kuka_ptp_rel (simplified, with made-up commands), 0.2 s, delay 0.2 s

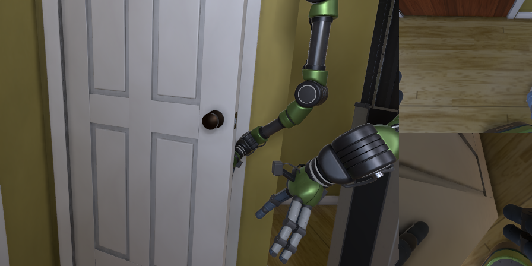R joints 60 -8 60 72 -68 35, 350 -395 768, 46 -7 -88, -72 -60 -33, 78, tips 0 -48 145, 12 47 147, -12 47 147. L joints 18 0 89 47 -91 41, 534 239 945, 52 -14 -84, -32 -94 -4, 126, tips 0 75 145, 12 -74 147, -12 -74 147. Torso joints 816. Camera 864 667 1262, -35 -91 -23, -94 35 5

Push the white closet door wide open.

R: PTP_REL {A1 -9.50, A2 0.70, A3 1.52, A4 3.13, A5 5.76, A6 -0.12}
R: GRIP(80.6)
